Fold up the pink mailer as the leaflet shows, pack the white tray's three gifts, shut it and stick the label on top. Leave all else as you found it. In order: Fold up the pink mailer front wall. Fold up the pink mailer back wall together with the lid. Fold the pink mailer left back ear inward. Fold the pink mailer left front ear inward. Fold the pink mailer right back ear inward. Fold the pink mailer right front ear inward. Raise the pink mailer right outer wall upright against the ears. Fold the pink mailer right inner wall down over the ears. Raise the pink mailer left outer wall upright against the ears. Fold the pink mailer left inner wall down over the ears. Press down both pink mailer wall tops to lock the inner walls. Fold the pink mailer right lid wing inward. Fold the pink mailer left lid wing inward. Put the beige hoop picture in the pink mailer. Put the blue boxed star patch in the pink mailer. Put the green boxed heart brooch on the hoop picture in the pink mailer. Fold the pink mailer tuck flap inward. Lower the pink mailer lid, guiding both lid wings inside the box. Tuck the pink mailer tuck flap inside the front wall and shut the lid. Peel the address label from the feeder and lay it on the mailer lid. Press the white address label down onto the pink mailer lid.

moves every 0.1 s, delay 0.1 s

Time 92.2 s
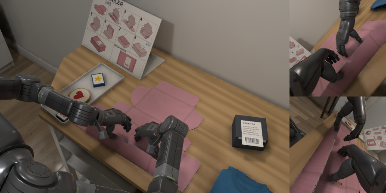C548 R498759421500600502424498565088t516496625i521599625m504598625r487599622l472599605e501706333 L469746425510599506418512444044t516481624i521422625m504422625r488421622l472420609e382715457

L479492476504500494500e495507495
R499511499t497502499 L478489480503500497500t500499500e497505496
L479483490500500500500t499500500e498500501
Rt497501499 L482478502498500503500t499502500e500490510
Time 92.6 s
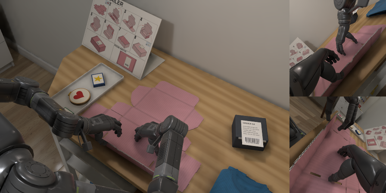C548 R498759421500600502424499565089t515495624i521599625m504599625r487599622l472599605e501706333 L461741418516598510419519445043t516480624i521422625m504422625r488421622l472420609e380717456

L486478507498500504500t499504500e501487513
Rt497502500 L490483507498500503500e501490509
Rm500504501 L494492504
hold
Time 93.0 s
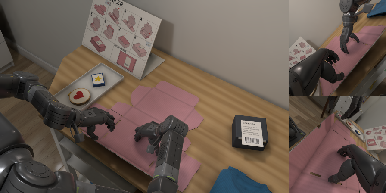C548 R498759421500600502424498565089t515495624i521599625m504599625r487599622l472599605e501706333 L456734419512599508418514444047t515484624i521422625m504422625r488421622l472420609e380713460

Rt496502501
hold
Rm500505502
hold
